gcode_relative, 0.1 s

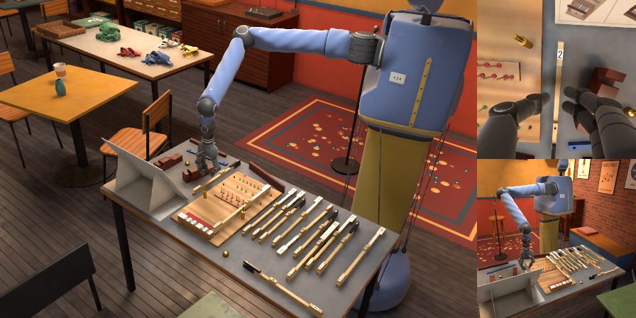R 525 -799 87, 0 0 -100, -21 -98 0, 22, tips 0 -23 176, 15 22 178, -15 21 178. Base. Camera 1999 87 1293, -75 -37 -55, -45 89 2

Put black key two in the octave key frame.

G91 G1 X-0.1 Y-0.8 Z-3.9
